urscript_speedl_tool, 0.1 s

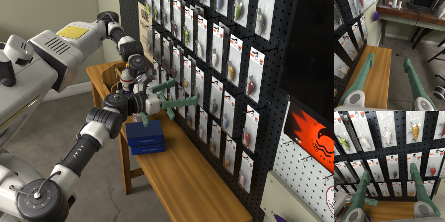R 55 619 1021, 85 7 52, 52 0 -85, 124. L -31 786 1093, 37 50 -79, -91 0 -42, 93. Camera 1093, 0 56 83, 100 0 0

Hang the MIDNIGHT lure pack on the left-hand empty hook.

halt
